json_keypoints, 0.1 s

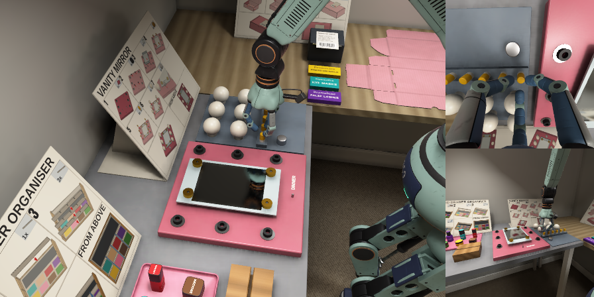R 446 -96 64, 0 0 -100, 52 86 0, 23, tips 0 -19 147, 17 9 146, -17 10 147. Base. Camera 407 822 841, 12 -72 -68, -99 -17 1
{"arm": {"points": [445.2, -96.2, 184.1, 434.5, -114.5, 64.0, 456.8, -77.7, 64.1], "thumb": [0.0, -19.2, 146.9], "index": [17.0, 9.4, 146.4], "middle": [-17.2, 9.9, 146.8]}, "base": [0.0, 0.0, 0.000]}

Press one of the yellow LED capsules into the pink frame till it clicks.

{"arm": {"points": [445.5, -95.9, 184.7, 434.8, -114.2, 64.6, 457.1, -77.7, 64.7], "thumb": [0.0, -19.6, 146.9], "index": [16.9, 9.3, 146.4], "middle": [-17.4, 10.4, 146.4]}}
